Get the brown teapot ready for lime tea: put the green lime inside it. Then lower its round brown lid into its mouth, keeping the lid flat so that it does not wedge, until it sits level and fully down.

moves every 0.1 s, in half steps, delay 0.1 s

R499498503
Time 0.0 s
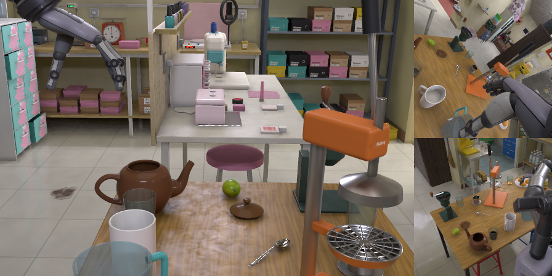C518 R456537428500600500599500515081t513490603i518589604m503590605r489590602e394496484

R499504503
R499518503e500518500
R499536503e500536500
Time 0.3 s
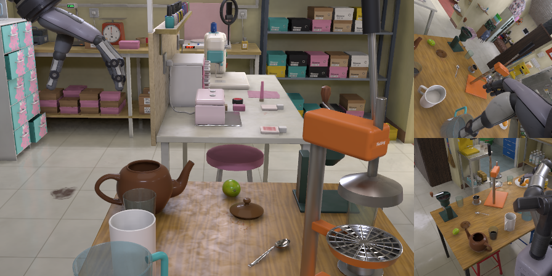C518 R456537428500600500599500515081t513490603i518589604m503590605r489590602e394497484

R499554503e500552500
R499562503e501556502
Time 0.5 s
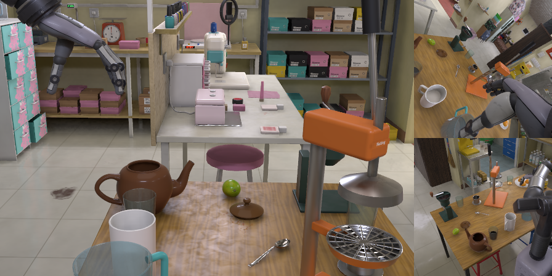C518 R456541428500600500599500515081t513490603i518589604m503590605r489590602e394501484

R499562503e501556502
R499558503e501556502
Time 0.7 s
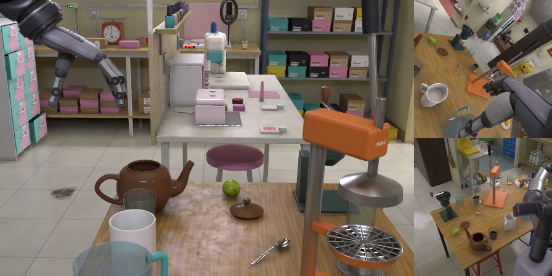C518 R456546428500600500599500515081t513490603i518589604m503590605r489590602e394505485

R499548503e500556500
R499534503e499550498
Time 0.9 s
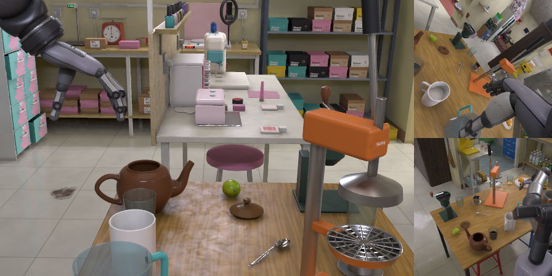C518 R456552428500600500599500515081t513490603i518589604m503590605r489590602e394510485

hold
hold
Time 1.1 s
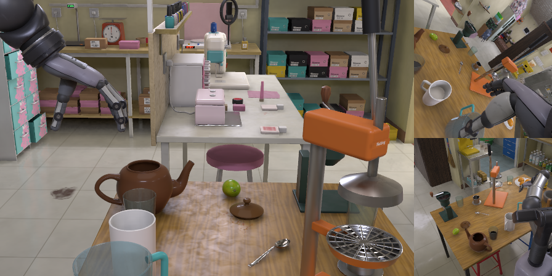C518 R456554428500600500599500515081t513490603i518589604m503590605r489590602e394514485

hold
hold
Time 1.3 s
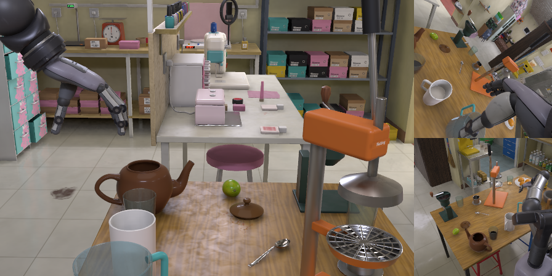C518 R456554428500600500599500515081t513490603i518589604m503590605r489590602e394514484

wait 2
Ri498500500m500490501r500495501
Ri497500500m500463490r500472498
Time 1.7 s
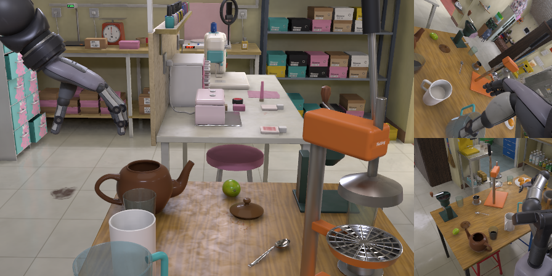C518 R456554428500600500599500515081t513490603i518589604m503589605r489590602e394514484

Ri496500500m501450470r501448478
Ri497500500m502462461r502453460
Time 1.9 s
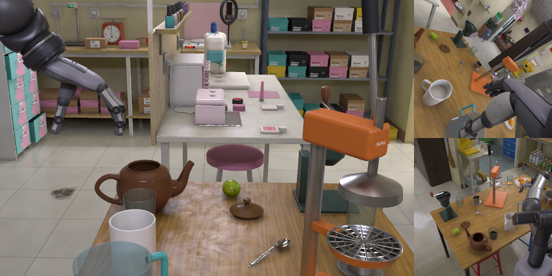C518 R456554428500600500599500515075t513490603i516589604m503565602r490572603e394514484

Rm502482470r501473458
Ri499500500r501492476
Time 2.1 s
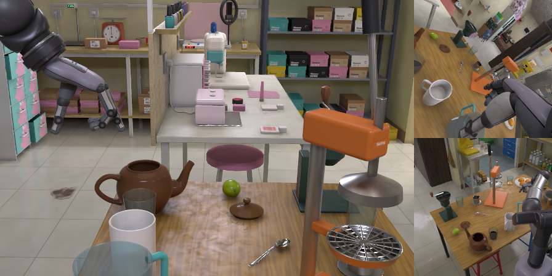C518 R456554428500600500599500515062t513490603i514589604m505539573r491536574e394514484

Rm500498494
Rm500499496r500500495
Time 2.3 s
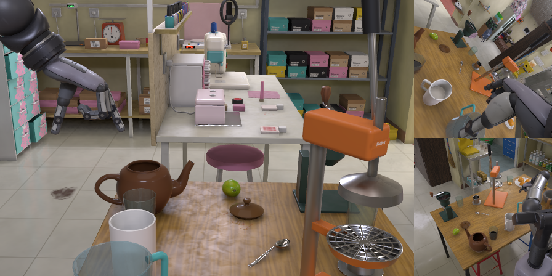C518 R456554428500600500599500515061t513490603i513589604m505537566r491533560e394514484

hold
Rm500500498e484490490
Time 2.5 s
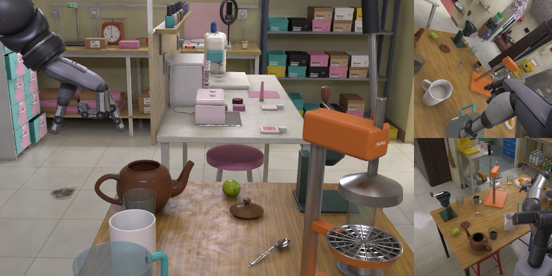C518 R456554428500600500599500515061t513489603i513589604m505536564r492533557e394514484

Re472484481
R504502512t500508501i500492501
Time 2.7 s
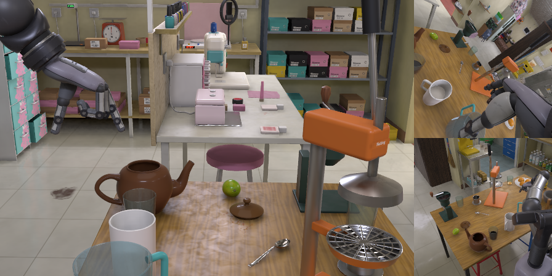C518 R456554428500600500599500515061t513489603i513589604m505536563r491534556e392513483

R516510530502498499500t500512501i500489501e484494504
R532520558504498500500t500508501i500492501e499504523
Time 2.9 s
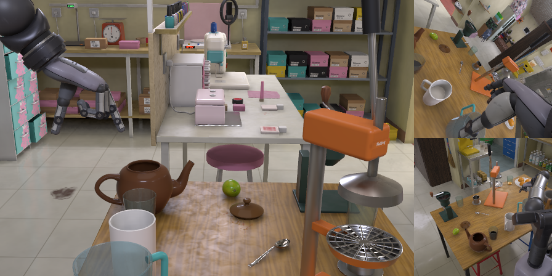C518 R456555429500600500599500515054t513493604i513584605m505536562r491534556e390512483

R549530585507496501500t500505500i500495500e508512537
R558538603507496501500t500504501i500495501e512516545
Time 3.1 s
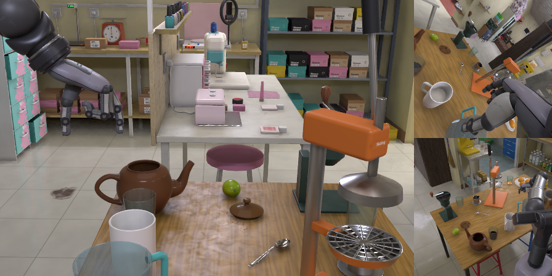C518 R459556434500600501599500516046t513499605i513579605m505536562r491534556e391513485

R563542612507494501500t500511501i500488501m500500498r500500498e512518544
R565544615509494500500t500503500i500497500m500501500r501500500e504512534
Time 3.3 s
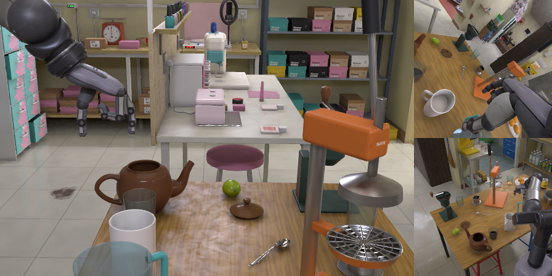C518 R464560442499600503599500517042t513501605i513576606m505536562r491534555e392514489

R563542616509494500500t500508500i500493500m500500499r500500499e502508521
R563542616509496500500t500496499i500506499m500500501r500500501e501504511
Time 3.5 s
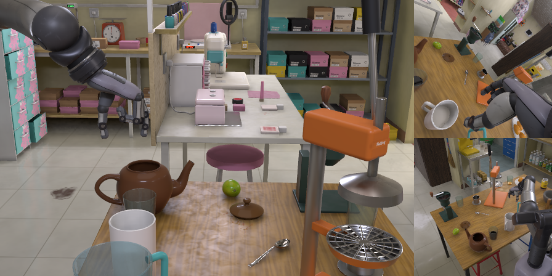C518 R469563452499600506598500519035t513506605i513571606m505537562r492534555e392515492

R563542616509496500500e507506510
R565542615509494500500e513508504
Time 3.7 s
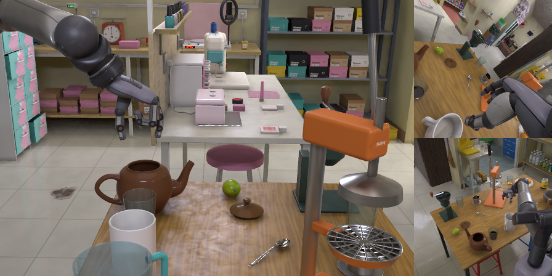C518 R474567461499600508598500520036t513506605i513572606m505537562r492534555e392516493

R566542617509494500500e521508498
R565544615509494500500e527508486
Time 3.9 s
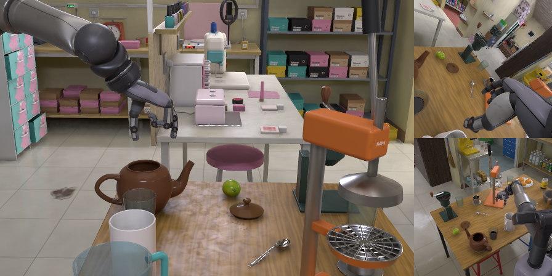C518 R479571471499599511598499521041t513503604i513576605m505537562r492534555e394516493

R565542615509496500500t500499500e532512488
R565542615511496499500e540518490
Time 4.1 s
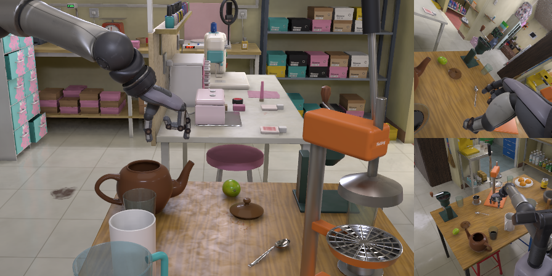C518 R485574480498599513597499523041t513503604i513576605m505537562r492534555e396517492

R566542617511494499500e548526497
R566544617511494499500e553536506
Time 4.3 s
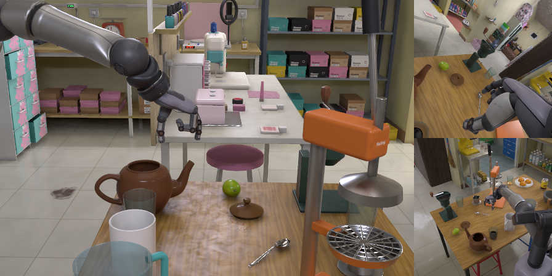C518 R490578490498599516597499524042t513502604i513576605m505537562r492534555e400519492

R565544615509494500500e557542506
R564546613511494499500e562550511
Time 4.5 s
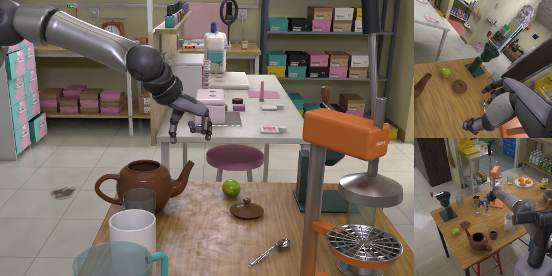C518 R496582500497598518597498526042t513502604i513576605m505537562r492534555e405523492

R563552612512494501500e565558511
R561560608513494500500e566570518
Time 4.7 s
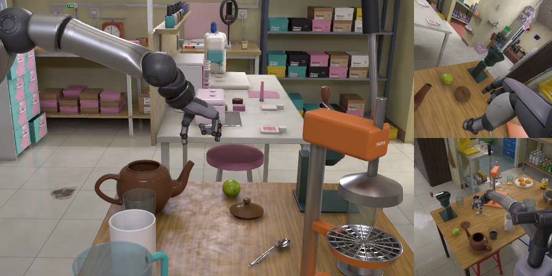C518 R501585509497598521596497527042t513502604i513576605m505537562r492534555e410527493

R558570603511494499500e564580523
R554578598508496498500e560588525
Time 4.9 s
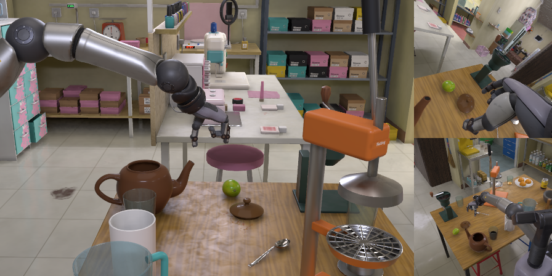C518 R506591518496597524596497529042t513502604i513576605m505537562r492534555e416534495

R551588593506496499500
R547594586506498499500
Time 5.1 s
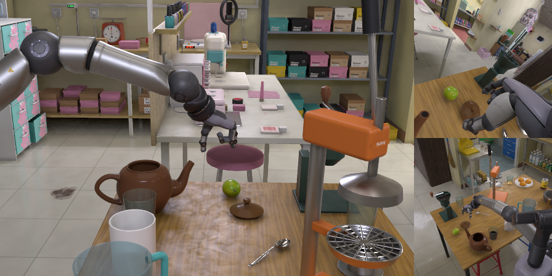C518 R511597526496596526595496530042t513502604i513576605m505537562r492534555e420541497

R543602577506498499500
R535594563506498499500
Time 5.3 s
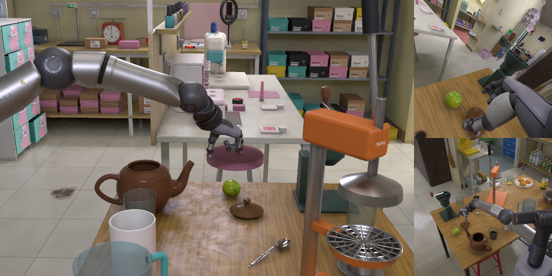C518 R515605533495596528595496531042t513502604i513576605m505537562r492534555e425551499

R525580548
R517554532504498498500
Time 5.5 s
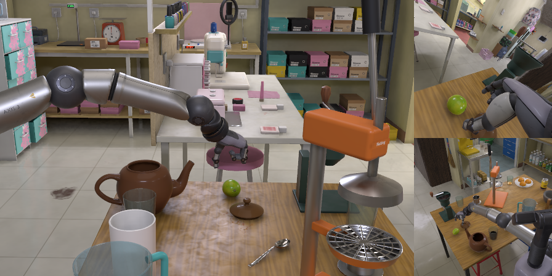C518 R518613539495595529595496531042t513502604i513576605m505537562r492534555e428560499

R507528517
hold
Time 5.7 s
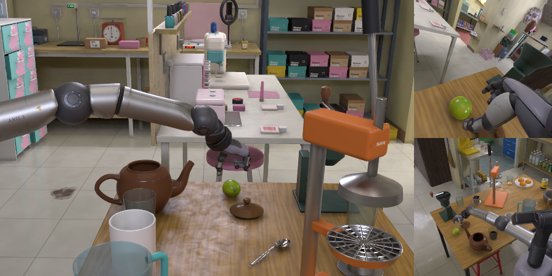C518 R519618541495595530595495532042t513502604i513576605m505537562r492534555e429565499

hold
R498498501500500500500
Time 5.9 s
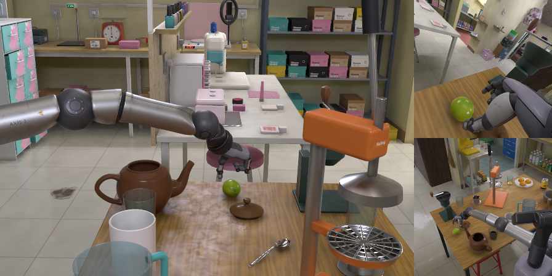C518 R519619542495595530595495532042t513502604i513576605m505537562r492534555e429566499

hold
hold
